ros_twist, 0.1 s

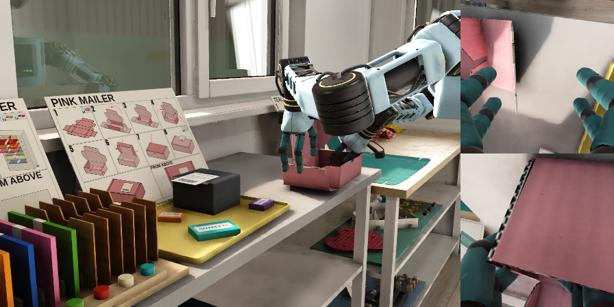R 432 -152 36, 64 -22 -74, 3 97 -26, 3, tips 19 -8 131, 19 10 130, -19 7 129, -19 -12 131. L 401 187 103, 4 -25 -97, -9 96 -25, 79, tips 18 47 131, 19 -49 131, -19 -48 131, -19 49 131. Base. Camera -120 1267 344, 55 -81 -19, -83 -56 0

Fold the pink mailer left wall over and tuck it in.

right_twist: {linear: {x: 0.000, y: 0.000, z: 0.000}, angular: {x: 0.00, y: 0.00, z: 0.00}}
right_gripper: {position: 0.000}
right_thumb: {thumb_x: 0.000, thumb_y: 0.000, thumb_z: 0.000}
right_index: {index_x: 0.000, index_y: 0.000, index_z: 0.000}
right_middle: {middle_x: 0.000, middle_y: 0.000, middle_z: 0.000}
right_ring: {ring_x: 0.000, ring_y: 0.000, ring_z: 0.000}
left_twist: {linear: {x: -0.001, y: 0.025, z: -0.057}, angular: {x: -0.58, y: -0.02, z: 0.00}}
left_gripper: {position: 0.070}
left_thumb: {thumb_x: 0.000, thumb_y: -0.017, thumb_z: 0.000}
left_index: {index_x: 0.000, index_y: 0.014, index_z: 0.000}
left_middle: {middle_x: 0.000, middle_y: 0.016, middle_z: 0.000}
left_ring: {ring_x: 0.000, ring_y: -0.014, ring_z: 0.000}
cmd_vel: {linear: {x: 0.000, y: 0.000}, angular: {z: 0.00}}
